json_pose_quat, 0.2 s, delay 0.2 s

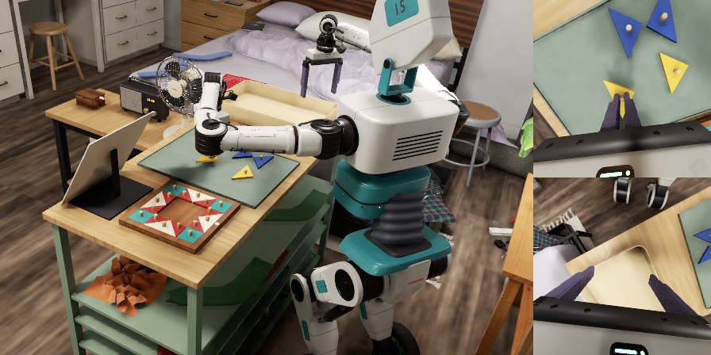R 544 -70 961, 0 0 -100, 0 100 0, 128. L 447 413 829, 0 0 -100, -94 -35 0, 10. Base. Camera -965 1003 1687, 74 -43 -52, -46 -89 8
{"right": {"position": [0.544, -0.070, 0.961], "rotation": [0.000, 0.000, -1.000, 0.000], "gripper": 0.128}, "left": {"position": [0.447, 0.413, 0.829], "rotation": [0.002, -0.820, 0.572, 0.000], "gripper": 0.010}, "base": [0.000, 0.000, 0.000]}

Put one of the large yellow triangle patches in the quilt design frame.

{"left": {"position": [0.395, 0.462, 0.856], "gripper": 0.000}}
